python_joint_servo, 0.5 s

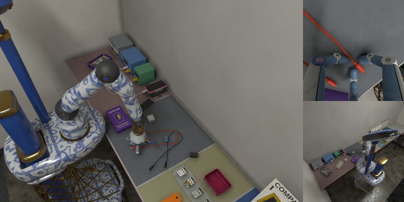R joints 34 37 0 128 -4 18 150, 332 -188 0, -7 2 -100, -100 0 7, 25, tips 0 -20 132, 18 11 132, -18 11 132. Torso joints 551. Base. Camera 18 -869 1180, 35 59 -73, 86 -51 0
arm.servo_j([0.597, 0.652, 0.007, 2.243, -0.073, 0.316, 2.625])
arm.gripper.move(0.025)
arm.move_thumb(0.000, -0.020, 0.132)
arm.move_index(0.018, 0.011, 0.132)
arm.move_middle(-0.018, 0.011, 0.132)
torso.move(0.551)
base.move(0.000, 0.000, 0.000)

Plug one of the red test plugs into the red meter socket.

arm.servo_j([0.593, 0.658, 0.003, 2.241, -0.073, 0.316, 2.627])
arm.gripper.move(0.010)
arm.move_thumb(0.000, -0.014, 0.133)
arm.move_index(0.011, 0.006, 0.132)
arm.move_middle(-0.011, 0.007, 0.132)
base.move(0.000, 0.000, -0.001)
